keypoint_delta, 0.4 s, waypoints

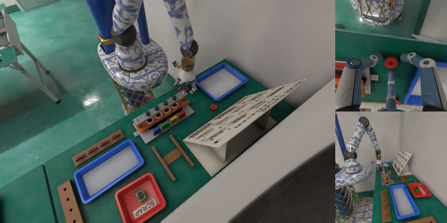R 66 656 558, -1 100 1, 98 1 21, 48, tips 0 -31 147, 28 16 146, -28 17 146. Base. Camera 678, -5 85 53, 100 5 0

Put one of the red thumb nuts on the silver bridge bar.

R500502500509501502492501498t500503500i498499500m503498500
